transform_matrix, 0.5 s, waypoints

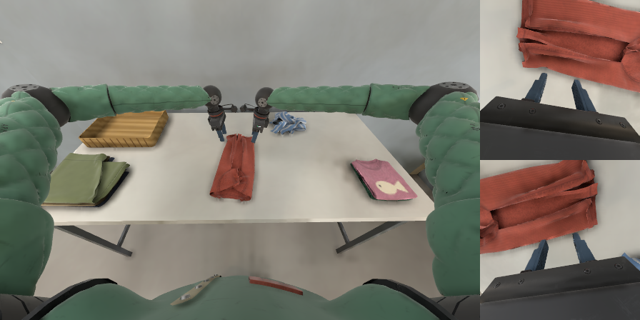R 775 -69 890, 1 17 -98, 99 -10 0, 49. L 782 87 891, -3 -17 -99, -99 13 0, 50. Base. Head 0 48. Camera 144 0 1423, 66 0 -75, 0 -100 0
right matrix: 0.101 0.995 0.013 0.775 0.980 -0.101 0.172 -0.069 0.173 -0.004 -0.985 0.890; gripper: 0.049
left matrix: -0.123 -0.992 -0.026 0.782 -0.978 0.125 -0.169 0.087 0.171 0.005 -0.985 0.891; gripper: 0.050
base: 0.000 0.000 0.000
head: 0.001 0.836

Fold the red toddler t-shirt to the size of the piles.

right matrix: 0.104 0.995 0.006 0.856 0.979 -0.103 0.177 -0.064 0.176 -0.013 -0.984 0.859
left matrix: -0.120 -0.992 -0.034 0.864 -0.978 0.124 -0.169 0.064 0.172 0.013 -0.985 0.859; gripper: 0.049
head: 0.001 0.835
